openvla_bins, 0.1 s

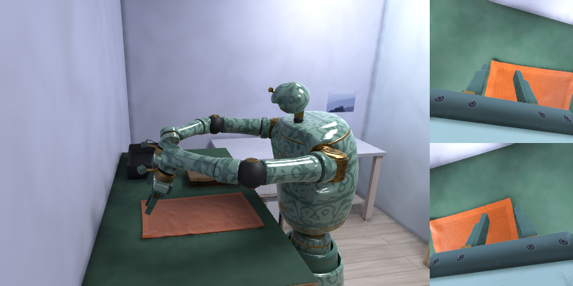R -282 157 1326, -44 88 18, -19 -29 94, 47. L -238 231 1102, -44 87 20, -18 -30 94, 47. Base. Camera 677, 1 -95 -30

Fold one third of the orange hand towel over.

127 130 128 128 128 128 102 128 130 129 128 128 128 101 128 128 128
